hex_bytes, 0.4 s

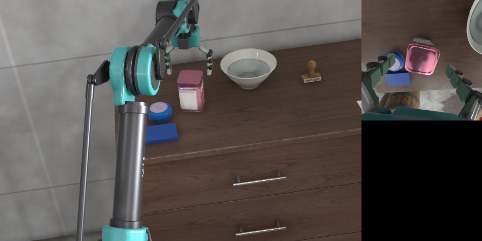R -72 1045 1638, 0 100 0, 98 0 -18, 116. Camera 1174, -6 60 80, 100 10 0

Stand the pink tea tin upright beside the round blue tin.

7E97EB9A48008007FF000
